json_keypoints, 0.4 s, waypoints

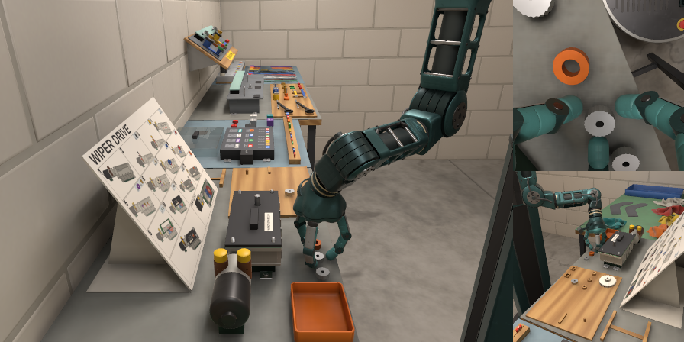R 275 219 866, -1 0 -100, -84 55 0, 33, tips 0 -24 152, 21 12 152, -23 13 152. Base. Camera 124 873 1329, 36 -85 -39, -92 -39 -2
{"arm": {"points": [275.4, 219.5, 985.7, 297.1, 204.4, 865.6, 252.4, 233.7, 865.7], "thumb": [0.0, -23.7, 151.6], "index": [21.3, 12.3, 152.2], "middle": [-23.2, 13.4, 152.2]}, "base": [0.0, 0.0, 0.000]}

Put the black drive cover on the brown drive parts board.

{"arm": {"points": [275.3, 219.5, 997.2, 299.9, 202.5, 877.1, 249.3, 235.5, 877.2], "thumb": [0.0, -28.3, 152.6], "index": [24.7, 14.3, 152.2], "middle": [-24.7, 14.5, 152.2]}, "base": [0.0, 0.0, 0.001]}
